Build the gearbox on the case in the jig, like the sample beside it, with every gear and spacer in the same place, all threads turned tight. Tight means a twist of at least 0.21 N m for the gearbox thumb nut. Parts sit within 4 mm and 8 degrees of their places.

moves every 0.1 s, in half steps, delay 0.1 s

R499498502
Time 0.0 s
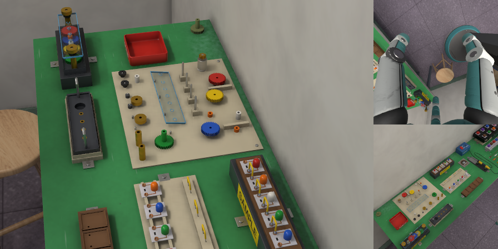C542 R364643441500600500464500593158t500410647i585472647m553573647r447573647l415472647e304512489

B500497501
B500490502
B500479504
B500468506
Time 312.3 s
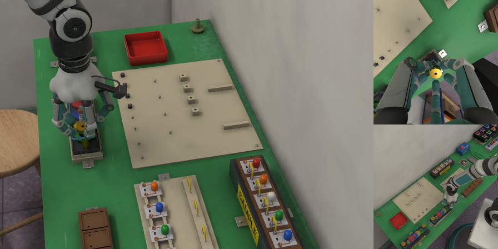C542 R454704480500600500402500482038t500474646i525492646m516522647r484522646l474491647e403557454

hold
hold
Rl501501500
R500498497500502500500t500504500i497501500m498497500r502497500l504502500
Rt500505500i496501500m497496500r502496500l505502500
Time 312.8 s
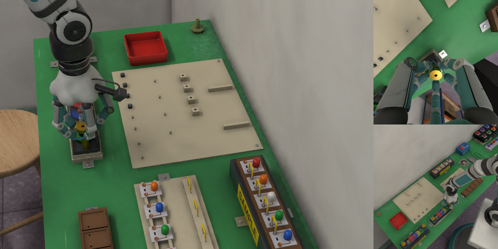C542 R454705480500600500402500482038t500474646i525492646m516522647r484522646l474492647e403558454

Rt500505500i496501500m497496500r503496500l506502500
R500498500500502500500t500505500i496501500m497496500r503496500l506502500
Rt500505500i496502500m497496500r503496500l506502499
R500500497500506500500t500501500i496502500m497496500r503496500l506502499
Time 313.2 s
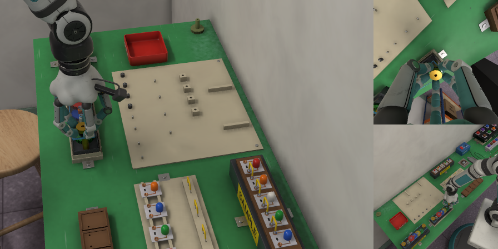C542 R454705480500600500401500483027t500479647i521493646m513518647r487518647l480494647e403558454

R500500497500528500500t500499499i495502500m500500499r500500499l501500499
R500500497500554500500t500504498i496501498m496496497r503496497l506501497
R500500497500578500500t500509496i492503495m493491494r506491494l512503493
R498500499500596500500t500510496i491503494m492490494r507490494l514503493
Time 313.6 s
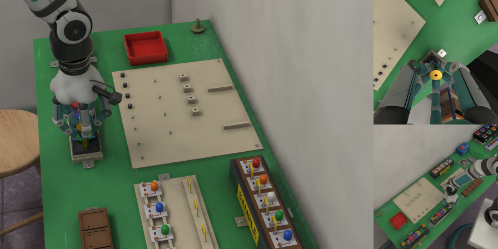C542 R454705480500600500400500504026t500480646i519494647m513517647r488517647l481494647e403558454

R498500499500606500500i490504494m492490494r507489494l514503493
R498498499500608500500t500510496i489504494m490490494r507488494l515503493
R498498499500606500500t500511495i488505493m489489492r508487493l516503491
R498498499500606500500t500511494i487505492r508487492l517504490
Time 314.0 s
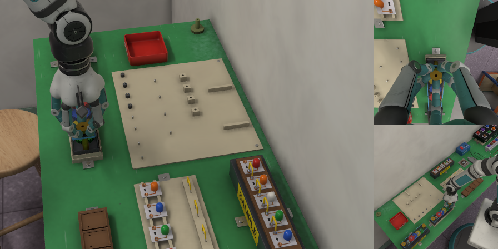C542 R454705480500600500430500572023t500481647i518494646m513515647r489516646l482495647e403558454

R501500498500608500500m489489492l517504491
R501500498500608500500
R500498500500606500500m488489492l517503491
R498498499500606500500
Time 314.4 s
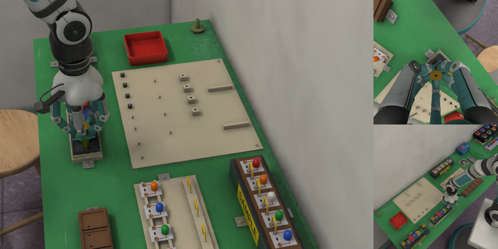C542 R454705480500600500503500600023t500482646i518494646m513515646r489516646l482495647e403558455

R500498497500606500500
R500498497500606500500
R501500498502608501500
R500500500503608500500
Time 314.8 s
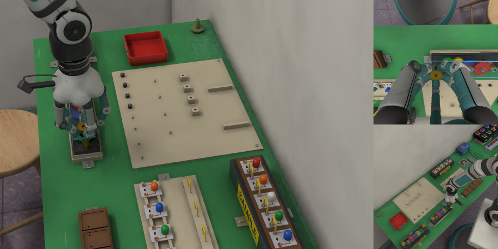C542 R454705480500600500573500568023t500482646i518494646m512515646r489516646l482495647e403558455

R500498497500606500500
R500498497500606500500
R500500500500608500500
R500498500500608500500
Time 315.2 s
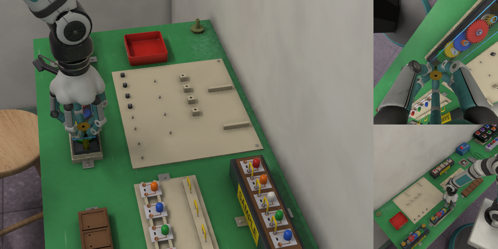C542 R454705480500600500599500485023t500481646i518494646m512515646r488515646l482494647e403558455

R500498497500606500500
R500500497501606498500
R500500497501606498500
R500498497502606501500
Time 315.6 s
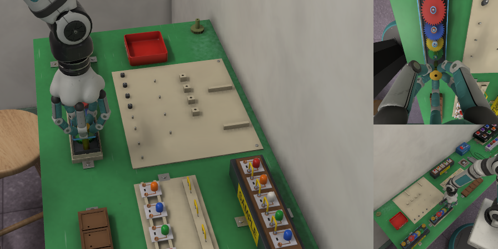C542 R454705480500600500566500425023t500481646i518494646m512516646r488515646l482494647e403558455

R500498497502608501500
R498500499500608500500
R498500499500606500500
R500498497500604500500
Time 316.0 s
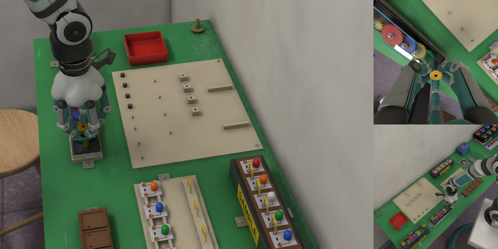C542 R454705480500600500491500400023t500482646i518494646m512516646r488515646l482494647e403558455

R500498497500588500500i488505494m488489492
R498500499500568500500
R498500499500538500500t500510495i490504495m489491493r508490494l515502492
Rt500508496i492503496m491493495r506492495l513502493
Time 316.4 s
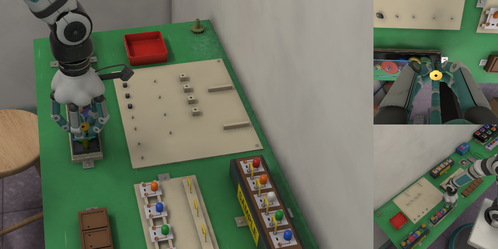C542 R454705480500600500432500426023t500481646i518494646m512516647r488515646l482494647e403558455

R498498499500502500500t500509496i490503495m490491494r507490494l514503493
Rt500508496i491502496m491492495r507491495l513503494
Rm491492494
Rr507492495
R500500497t500506497i493502497m493494496r505494496l510502495
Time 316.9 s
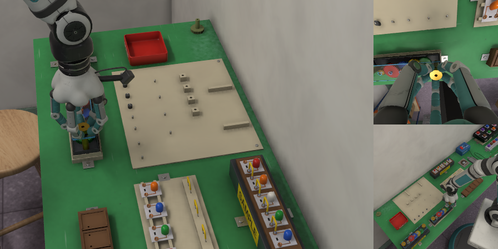C542 R454705480500600500428500430023t500481647i518494646m512516647r488516647l482494647e403558455

Rt500502499i498501499m498498499r502498499l503501498
R500500497500498500500t500499500i501500500m500501500r499500500l499500500
Rm500501500
R498500499500494500500t500499500i501500500m501501500r500501500
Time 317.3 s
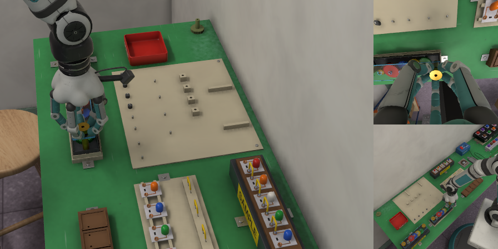C542 R454705480500600500429500430026t500480647i519494647m512517647r487516647l481494647e403558455

R498500499500472500500r500501500l500500499
R500500497500446500500t500497500i503499500m502503500r499503500l497499500
R501500498500422500500t500494500i506497500m503504500r497505500l492498500
R500498500501404498500i506497500l493498500
